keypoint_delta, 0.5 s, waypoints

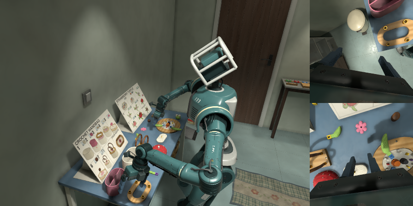R 18 902 1464, -24 97 7, 35 2 94, 37. L -97 814 742, -29 95 -10, 76 30 58, 110. Base. Camera 1003, 1 45 90, 100 -2 0

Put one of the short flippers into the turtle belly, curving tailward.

R347487448440473518434471520 L500500500 B500500500
